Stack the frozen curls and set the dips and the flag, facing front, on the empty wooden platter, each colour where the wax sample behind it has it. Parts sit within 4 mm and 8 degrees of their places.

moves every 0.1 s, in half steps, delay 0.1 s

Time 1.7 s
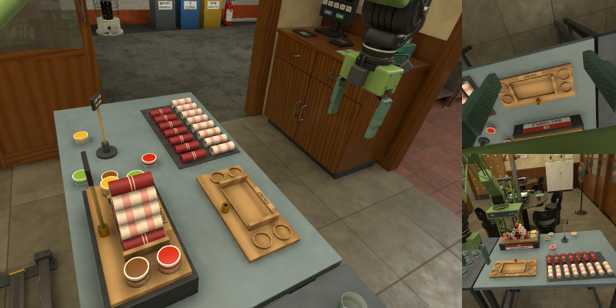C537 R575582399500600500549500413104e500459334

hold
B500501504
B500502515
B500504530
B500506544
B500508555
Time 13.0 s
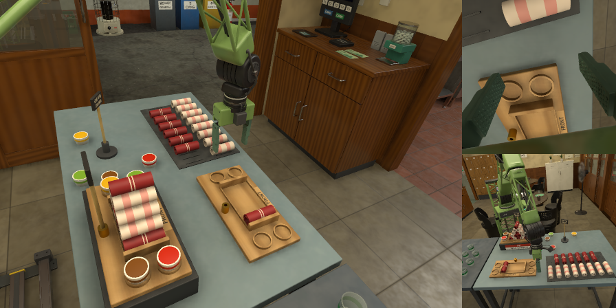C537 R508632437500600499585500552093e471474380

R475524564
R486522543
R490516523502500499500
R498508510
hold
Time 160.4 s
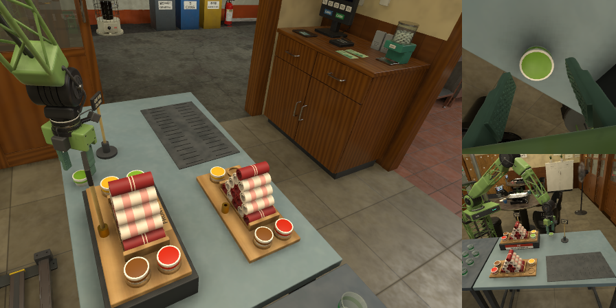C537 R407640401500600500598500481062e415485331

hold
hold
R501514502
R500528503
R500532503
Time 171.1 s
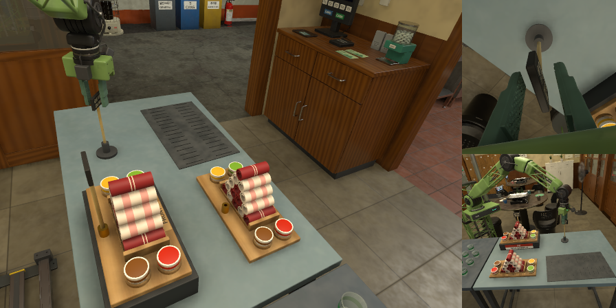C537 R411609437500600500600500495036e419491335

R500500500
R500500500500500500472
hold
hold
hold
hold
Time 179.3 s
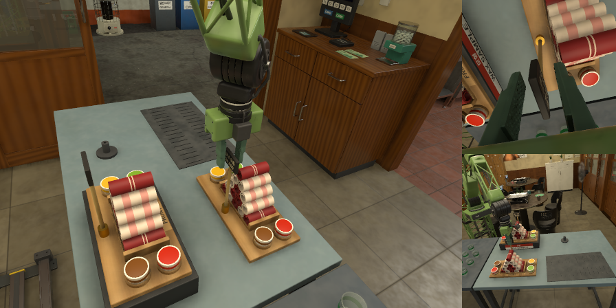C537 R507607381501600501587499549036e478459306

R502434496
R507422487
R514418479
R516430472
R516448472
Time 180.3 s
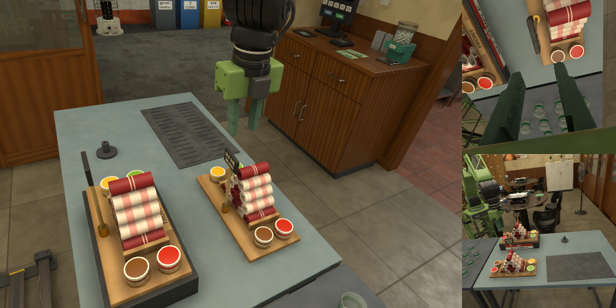C537 R511581374501600501587499549036e476444291

hold
R500502500
R497508505
R493520511
R487538519503500500500
R483558524507500502500
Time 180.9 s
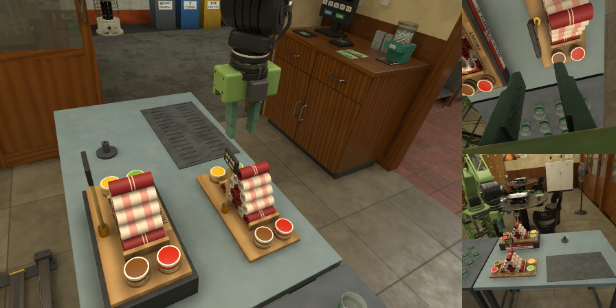C537 R510584375501600502587498549036e476445292

R488574520507500502500
R496582514506500501500
R498574507
R498560504
R500540503
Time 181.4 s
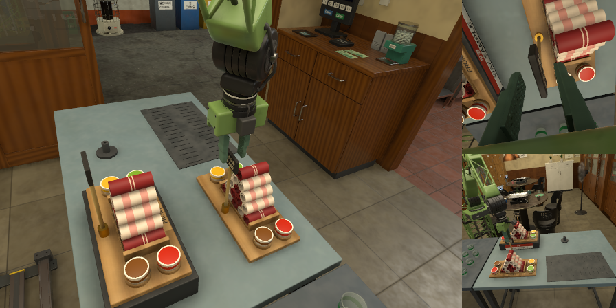C537 R508603379500600506587497548036e478455301

R501524502
R500510500
hold
hold
R500500500500500500472
R500500500
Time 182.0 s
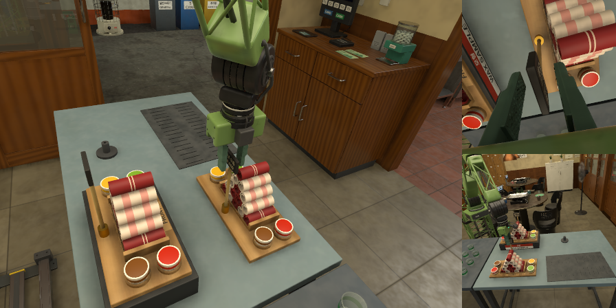C537 R508608380500600506587497548036e479458304

hold
hold
hold
R500500500500500500497
hold
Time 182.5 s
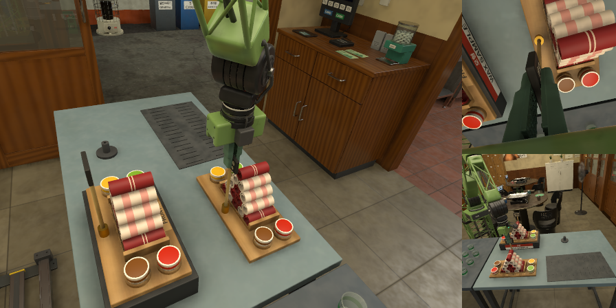C537 R508608380500600506587497548008e479458304

hold
R500498503
R499496506494500499500
R496494508492500499500
R496494508493500498500
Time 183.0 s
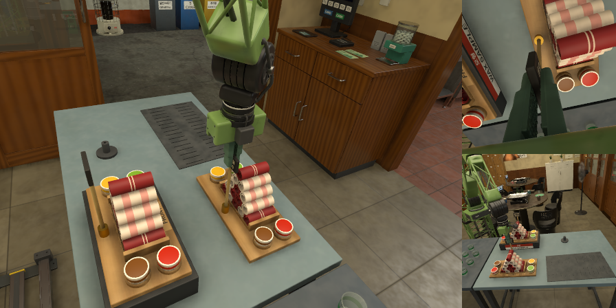C537 R508607380500600504587498548007e479459305

R497494505496500498500
R496502501
R496506498
hold
hold
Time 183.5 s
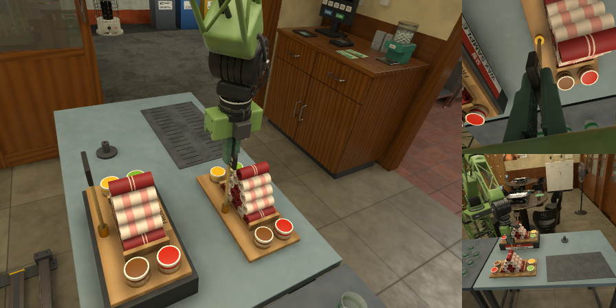C537 R507607381502600501587498548007e478460306

hold
R498502501
R500504500
R500504500
R500504500
hold
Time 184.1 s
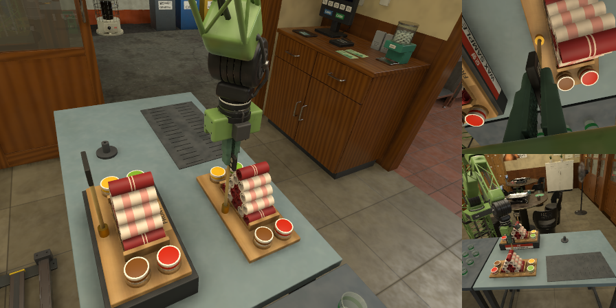C537 R507608381502600501587498549007e478460307

R497502500500500500504
hold
hold
hold
hold
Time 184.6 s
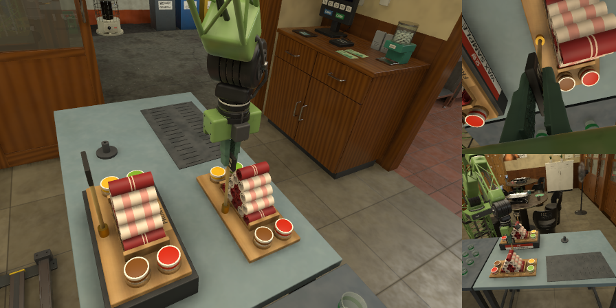C537 R507608381502600501587498548011e478460307

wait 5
R500500500500500500525
hold
hold
hold
hold
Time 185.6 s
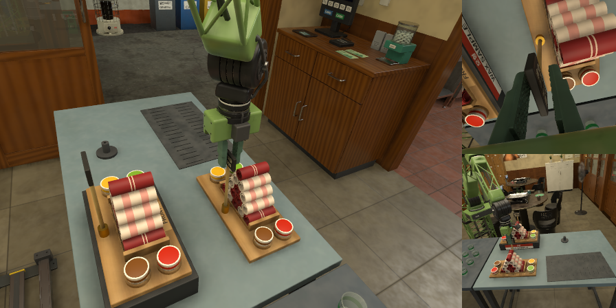C537 R507608381502600501587498548036e478460307

hold
R500498500
R500490500
R500476500
R502454499
R502434496
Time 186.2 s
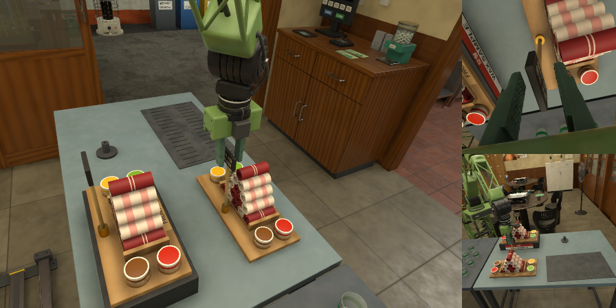C537 R507604381502600501587498549036e477457304

R507422487
R514418479
R517430473
R516448472
R511466478
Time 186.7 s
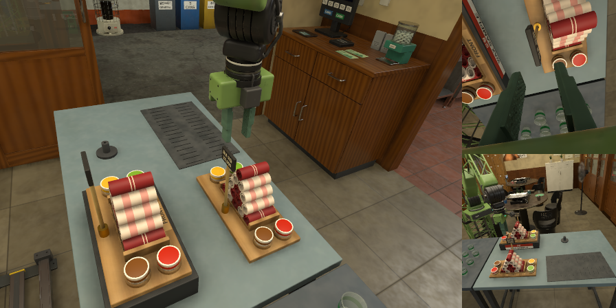C537 R509586377502600501587498548036e476447295

R507480487
R503492495
hold
hold
hold
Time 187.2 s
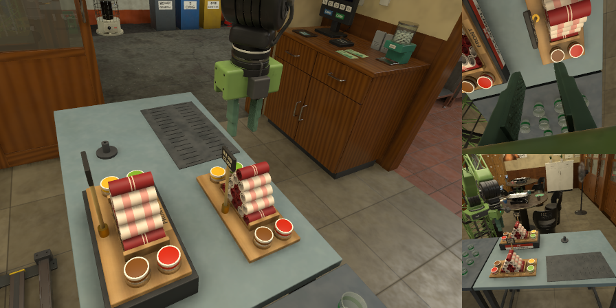C537 R511581374502600501587498549036e476444291

hold
hold
hold
hold
hold
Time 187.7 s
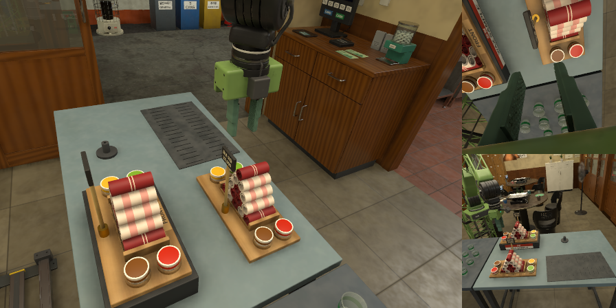C537 R511581374502600501587498549036e476444291

hold
hold
hold
hold
hold
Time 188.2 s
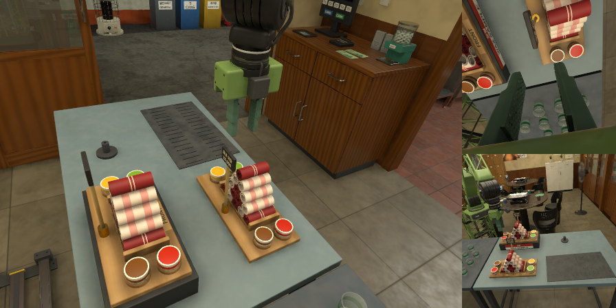C537 R511581374502600501587498549036e476444291

done
